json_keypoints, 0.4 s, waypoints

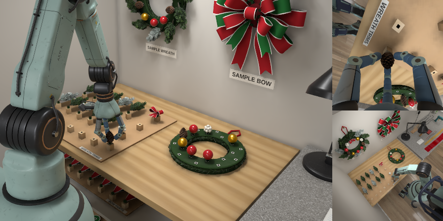R 350 105 68, 4 -5 -100, 100 0 4, 32, tips 0 -25 147, 21 12 147, -20 11 146. Base. Camera -393 -678 690, 73 52 -43, 59 -80 3
{"arm": {"points": [345.6, 110.4, 187.5, 323.8, 104.7, 66.8, 375.8, 104.6, 68.7], "thumb": [0.0, -24.8, 146.5], "index": [21.4, 12.3, 146.8], "middle": [-19.6, 11.3, 146.4]}, "base": [0.0, 0.0, 0.000]}

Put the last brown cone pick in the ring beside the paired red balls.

{"arm": {"points": [353.1, 94.4, 231.8, 341.8, 88.6, 111.4, 372.8, 88.6, 112.6], "thumb": [0.0, -1.7, 136.2], "index": [-5.7, -3.6, 131.0], "middle": [5.4, -2.8, 130.8]}, "base": [-0.1, 0.0, 0.000]}
